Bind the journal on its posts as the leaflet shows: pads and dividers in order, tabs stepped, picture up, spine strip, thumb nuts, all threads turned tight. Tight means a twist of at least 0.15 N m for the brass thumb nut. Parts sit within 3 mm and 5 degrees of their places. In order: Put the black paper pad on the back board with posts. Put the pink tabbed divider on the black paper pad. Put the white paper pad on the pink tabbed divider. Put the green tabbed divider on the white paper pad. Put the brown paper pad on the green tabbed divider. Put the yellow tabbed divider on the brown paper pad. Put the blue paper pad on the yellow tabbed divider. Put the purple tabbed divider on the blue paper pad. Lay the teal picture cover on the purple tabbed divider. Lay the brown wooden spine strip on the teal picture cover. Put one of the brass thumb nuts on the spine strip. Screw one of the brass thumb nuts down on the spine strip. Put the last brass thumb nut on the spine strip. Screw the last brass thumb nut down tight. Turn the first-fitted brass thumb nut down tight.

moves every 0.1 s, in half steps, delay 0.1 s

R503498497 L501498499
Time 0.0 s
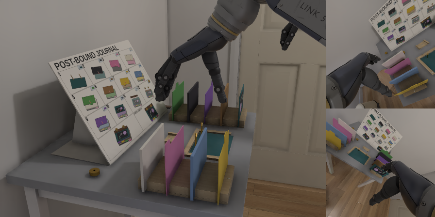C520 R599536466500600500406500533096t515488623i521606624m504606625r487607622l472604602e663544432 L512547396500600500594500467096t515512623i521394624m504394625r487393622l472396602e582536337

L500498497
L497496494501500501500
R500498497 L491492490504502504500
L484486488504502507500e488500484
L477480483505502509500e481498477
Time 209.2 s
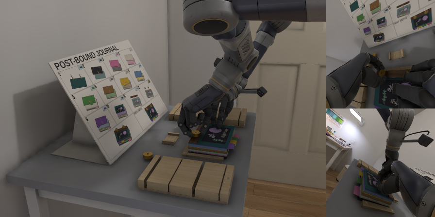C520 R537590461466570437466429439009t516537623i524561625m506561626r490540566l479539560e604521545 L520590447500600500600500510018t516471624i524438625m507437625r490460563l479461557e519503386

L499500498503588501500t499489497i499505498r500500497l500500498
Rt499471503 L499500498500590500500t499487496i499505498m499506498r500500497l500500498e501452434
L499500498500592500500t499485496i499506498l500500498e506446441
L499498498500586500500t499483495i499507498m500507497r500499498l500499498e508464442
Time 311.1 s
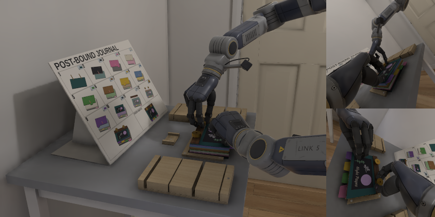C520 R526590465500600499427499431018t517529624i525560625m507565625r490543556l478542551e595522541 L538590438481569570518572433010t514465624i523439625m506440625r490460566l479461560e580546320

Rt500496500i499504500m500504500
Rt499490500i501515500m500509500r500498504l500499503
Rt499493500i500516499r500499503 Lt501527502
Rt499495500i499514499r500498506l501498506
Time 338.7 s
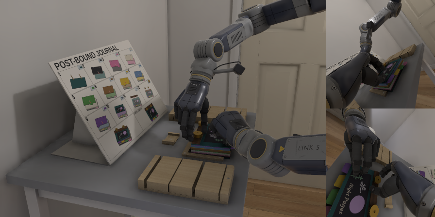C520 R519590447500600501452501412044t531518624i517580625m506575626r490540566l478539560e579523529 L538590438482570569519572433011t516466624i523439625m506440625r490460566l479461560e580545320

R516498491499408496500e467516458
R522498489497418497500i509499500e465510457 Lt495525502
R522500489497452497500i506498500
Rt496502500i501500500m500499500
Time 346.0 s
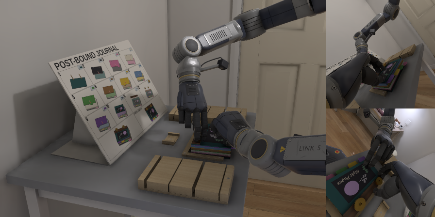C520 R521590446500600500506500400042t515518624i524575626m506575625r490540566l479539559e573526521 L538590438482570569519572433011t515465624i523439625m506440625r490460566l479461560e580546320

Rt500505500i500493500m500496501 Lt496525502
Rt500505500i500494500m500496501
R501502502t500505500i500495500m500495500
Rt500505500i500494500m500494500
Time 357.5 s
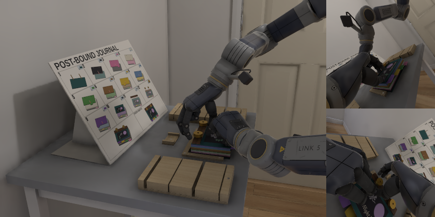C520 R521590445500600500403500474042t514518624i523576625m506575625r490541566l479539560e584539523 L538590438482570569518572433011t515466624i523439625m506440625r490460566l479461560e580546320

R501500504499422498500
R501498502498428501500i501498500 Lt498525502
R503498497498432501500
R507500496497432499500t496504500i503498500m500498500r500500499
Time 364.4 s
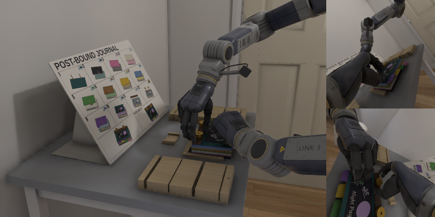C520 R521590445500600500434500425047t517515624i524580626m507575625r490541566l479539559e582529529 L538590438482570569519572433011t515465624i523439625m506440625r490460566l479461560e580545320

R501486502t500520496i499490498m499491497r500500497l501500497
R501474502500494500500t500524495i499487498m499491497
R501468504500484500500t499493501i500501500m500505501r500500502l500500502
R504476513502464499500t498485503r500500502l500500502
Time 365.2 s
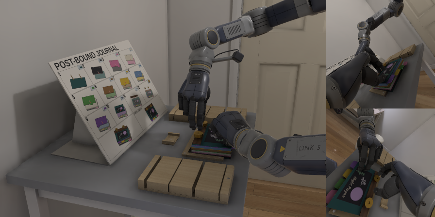C520 R523584450500600501472501404041t515519624i523575625m506575625r490541566l479539559e581525531 L538590438482570569518572433011t515466624i523439625m506440625r490460566l479461560e580545320

R509502520500434500500
R507502521500434500500e468492475
R507500521500434500500e463486472
R507500521500434500500e461486466
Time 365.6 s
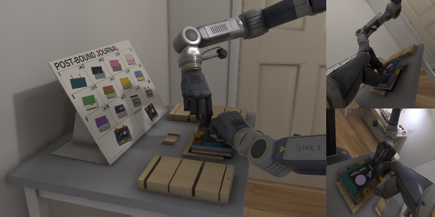C520 R524584455500600500522500402041t515518624i523575625m506575625r490541566l478539560e577526526 L538590438482570569518572433011t515466624i523439625m506440625r490460566l479461560e580545320

R508502523500434500500e463484464
R508502523500436500500e465484463
R508502525502436499500e467484463 Lt495524502
R508502523502444499500e473484469
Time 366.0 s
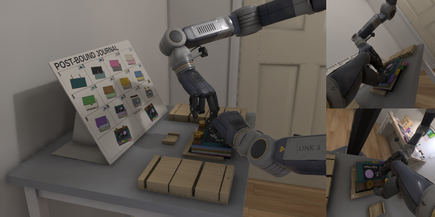C520 R526584460500600499566499425041t515518624i523575625m506575625r490541566l478539560e569522519 L538590438482570569518572433011t515466624i523439625m506440625r490460566l479461560e580545320

R506502519500456500500
R506500517500468500500
R505500515500478500500
R503500509500486500500
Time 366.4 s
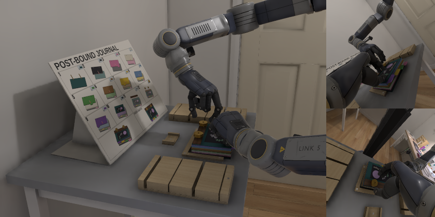C520 R527584464500600500586499449041t515518624i523575625m506575625r490541566l478539560e565520514 L538590438482570569518572433011t515466624i523439625m506440625r490460566l479461560e580546320

R503500503
hold
hold
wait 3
R503500501 Lt496524503
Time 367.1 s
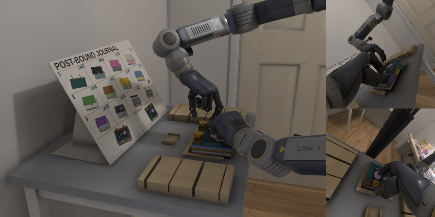C520 R528584464500600500588499452041t515518624i523575625m506575625r490541566l478539560e564520513 L538590438482570569518572433011t515466624i523439625m506440625r490460566l479461560e580546320

hold
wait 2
R500506500
R498514501
R499518503 Lt496525502
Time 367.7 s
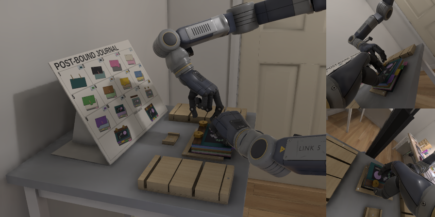C520 R528585464500600500588499452041t515518624i523575625m506575625r490541566l478539560e564520513 L538590438482570569518572433011t515466624i523439625m506440625r490460566l479461560e580546319

R499518503
R499516503
R500512500
R502510499
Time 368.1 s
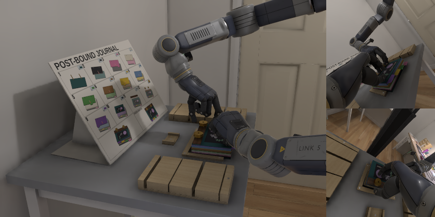C520 R527589465501600500588499452041t515518624i523575625m506575625r490541566l478539560e564522512 L538590438482570569518572433011t515466624i523439625m506440625r490460566l479461560e580546319

Rt500505500i500497500m500497500
R501502502t500506500i500496500m500496500
Rt500506500m500496500
Rt500505500i500496500m500496500
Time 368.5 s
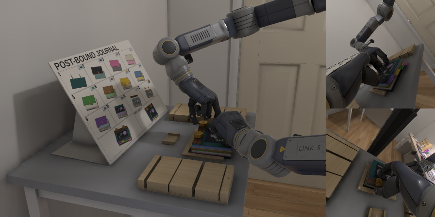C520 R527590465500600500588499452035t515522624i523572625m506572625r490541566l478539560e564523512 L538590438482570569518572433011t515466624i523439625m506440625r490460566l479461560e580546319

Rt500504500i500496500m500496500
Rt500504500m500496500
Rt500504500i500496500m500496500 Lt496525502
Rt500499500m500496501
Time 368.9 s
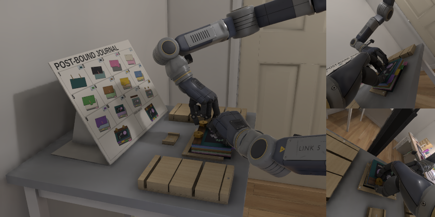C520 R527590465500600500588499452025t515527625i523568625m506567625r490541566l478539560e564523512 L538590438482570569518572433011t515466624i523439625m506440625r490460566l479461560e580546319

Ri500496501m500496501
Ri500496500m500495500
Ri500495500m500494500
Rt500501500i500498500m500499500
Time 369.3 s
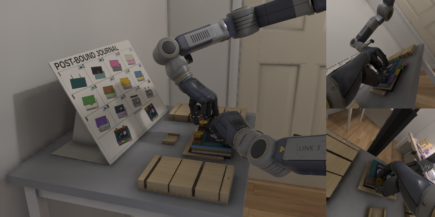C520 R527590464500600500588499452022t515526625i523563626m506562626r490541566l478539560e564523512 L538590438482570569518572433011t515466624i523439625m506440625r490460566l479461560e580546320

Rt501509498i500496499m500496498r500500499l501500499
Rt502518495i499492497m500492495r500500497l501500497
Rt502521494i499490496m499490495
Rt501516495i499492497m499491496r500500497l501500497
R500500500501504502500r500500497l501501497
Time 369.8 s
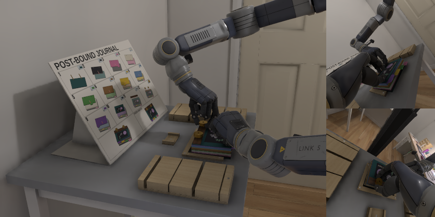C520 R527590465501600500588499452018t515528624i524561625m506561625r490540563l479539557e565523512 L538590438482570569518572433011t515466624i523439625m506440625r490460566l479461560e580546320

R500500500501528502500t502518494i498491497m500490495e514500523
R500500500500552500500t502521494i498490497m500488495r500500497l500500498
R500500500500562500500t503523493m499486494l500500498
R498500501500560500500t506523492m498484493r500501497
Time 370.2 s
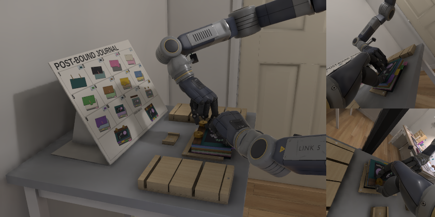C520 R528590465500600500577500436018t512529624i524560625m507563626r490540560l479540554e568523516 L538590438482570569518572433011t515466624i523439625m506440625r490460566l479461560e580546320

R497500499498540501500t509523492l500501498e527508529
R495502497499516503500t511523492i498493497m498484493
Ri499494498r499501499l500501499
Lt498524502
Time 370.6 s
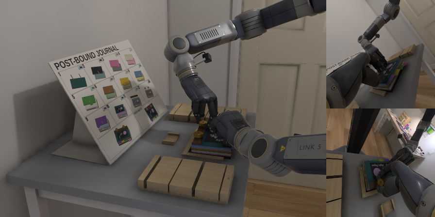C520 R528590465501600500556499417018t510529624i523558624m508566627r490541557l479540552e573526522 L538590438482570569518572433012t514466624i523439625m506440625r490460566l479461560e580546320

Rt507518495i499495498m498486494r500501499
Rt502506499i499498499m499495498r501500500
Rt499499500i499500500m499501500
Rt499498500i500501500m499502500
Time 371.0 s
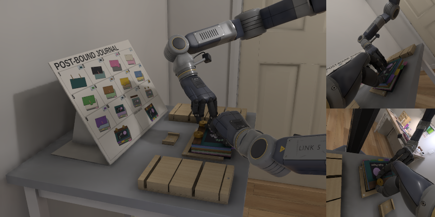C520 R528590465501600500556499417020t512528624i524560625m509566627r491542557l479541551e573526522 L538590438482570569518572433011t515466623i523439625m506440625r490460566l479461560e580546320

Rt499497500i500502500m499503500
Rt500496500i500503500m500504500 Lt498524503
Rt502491500i500513500m499510499r499500503l500499504
Rt503493500i500515499m499509498r499499503l500499503
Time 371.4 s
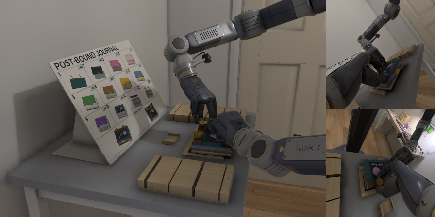C520 R527590465500600500555500417029t511524624i524564625m509571627r491542557l479541551e573526522 L538590438482570569518572433011t516466623i523439625m506440625r490460566l479461560e580546320

Rt503496500i500510499m498504498r499499507l500499506
Ri500502500m499499499r500499505
Ri500499501m499498500r500499504l501499504
Rr500500502l500500502
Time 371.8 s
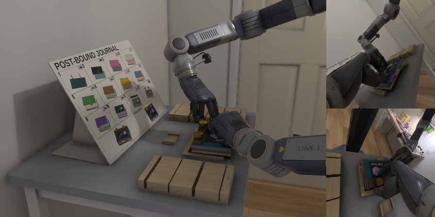C520 R527590465500600500555500417043t514518624i524576625m507577625r490540564l478539558e573526522 L538590438482570569518572433011t516466623i523439625m506440625r490460566l479461560e580546320

Rm500499500l500500501 Lt497524504
Rr500500501
Lt496523503
R501498502 Lt496524502
R501492502
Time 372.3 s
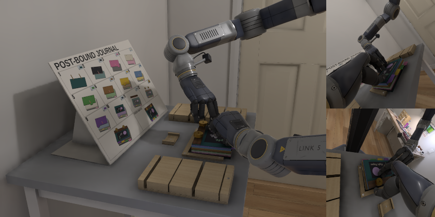C520 R527590465500600500555500417042t514518624i524575625m507576625r490540566l478539559e573526522 L538590438482570569518572433011t516465625i523439625m506440625r490460566l479461560e580546319

R500482500500502500500
R499470490500508500500
R495464478500518500500
R488478458500538500500
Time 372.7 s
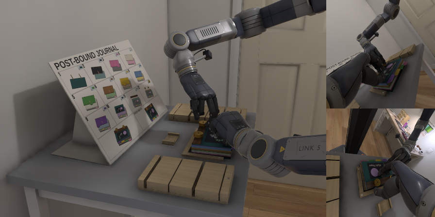C520 R527585463500600500551500414042t514518624i524575625m507576625r490540566l478539559e574524524 L538590438482570569518572433011t515465624i523439625m506440625r490460566l479461560e580546320

R482496441500552500500e504506501
R484502440500550500500e502504499
R485502450500540500500
R489502460498530501500
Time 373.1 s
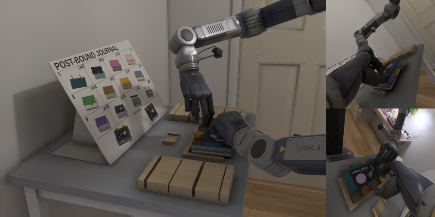C520 R524584453500600500522500403042t514518624i524575625m507576625r490540566l478539559e574525523 L538590438482570569518572433011t515465624i523439625m506440625r490460566l479461560e580545320

R492502469498520501500 Lt496525502
R496502482501510502500
hold
hold
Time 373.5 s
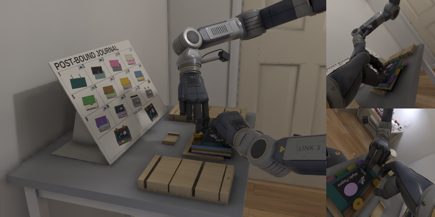C520 R522584446500600500506500400042t514518624i524575625m507576625r490540566l478539559e573526522 L538590438482570569518572433011t515466624i523439625m506440625r490460566l479461560e580546320

hold
R500506500
R500514500
R501518502
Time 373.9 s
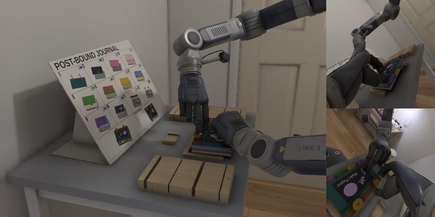C520 R521585445500600500506500400042t514518624i524575625m507576625r490540566l478539559e573526522 L538590438482570569518572433011t515466624i523439625m506440625r490460566l479461560e580546320

R501520502
R501516502
R502512499
R502510499
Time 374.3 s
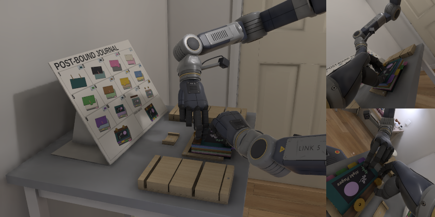C520 R521589446500600500506500400042t514518624i524575625m507576625r490540566l478539559e574528521 L538590438482570569518572433011t515466624i523439625m506440625r490460566l479461560e580546320

R501506502t501503500i500496500m500496500
R501502502t501504500i500495500
Ri500495500m500496500 Lt497524503
Rt500504500i500495500m500496500
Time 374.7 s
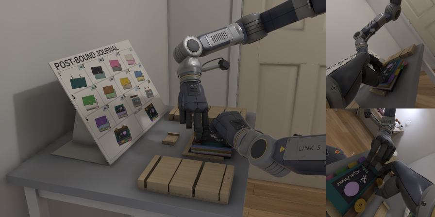C520 R521590446500600500506500400036t515521624i524571625m507572625r490540566l478539559e574529521 L538590438482570569518572433011t515466624i523439625m506440625r490460566l479461560e580546320

Ri500495500m500496500
Rt500503500i500495500m500496500
Rt500504500i500495500m500496500
Ri500495500m500496500
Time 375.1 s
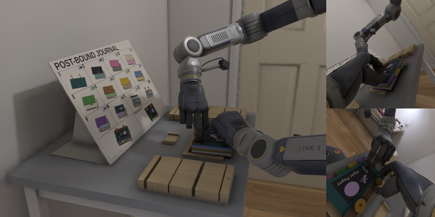C520 R522590446500600500506500400028t515524624i524565626m507567625r490540566l478539559e574529521 L538590438482570569518572433011t515465624i523439625m506440625r490460566l479461560e580546320

Rt500504500i500494499m500496500
Rt500504500i500493499m500496500
Rt500504500i499498499m500495500 Lt497525502
Rt500501500m500499500
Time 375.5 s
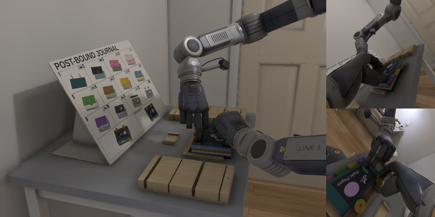C520 R522590445500600500506500400020t515527625i524561626m507563626r490540566l478539559e574529521 L538590438482570569518572433011t515465624i523439625m506440625r490460566l479461560e580546320

Rt501512497i498493498m499495498r500500499l501500499
Rt502524492i498487496m499490495r500500497l501500497
R501502502500504500500t503531488i497483494m499485493e501496504
R501502502500524500500t503530488r500500497l501500497e511496515
R499502503500544500500t503531487i497482493m499485493r500500497
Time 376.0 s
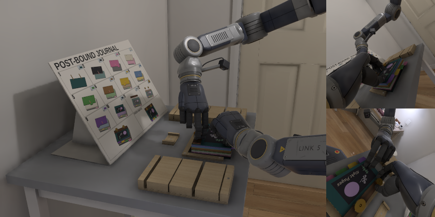C520 R522590445500600500505500400017t515529624i524560625m506562625r490540563l479539557e574529521 L538590438482570569518572433011t515466623i523439625m506440625r490460566l479461560e580546320

R499502503500554500500t505531488l501501498
R499502503500552500500i497484494r500500497l500500498e520490527
R498500501501534502500
Rt512531487m500483492r500501497l500500498
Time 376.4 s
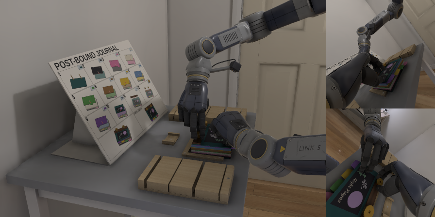C520 R522590445501600500470500405015t509530624i524558625m505563625r490540560l479540554e579528527 L538590438482570569518572433011t515466623i523439625m506440625r490460566l479461560e580546320

Lt497525503
hold
R499502503500504500500t508531487r500501499l500501499
R499502503500526500500
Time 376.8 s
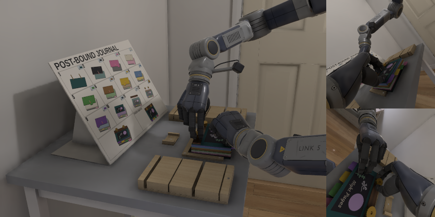C520 R522590445500600500465500406016t513530624i524559625m507562625r490541557l479540552e579527527 L538590438482570569518572433011t515466624i523439625m506440625r490460566l479461560e580546320

R501502502500544500500
R499500503498534501500t510531487r499501499l500501499
R499500503
Rt514531488r499501499
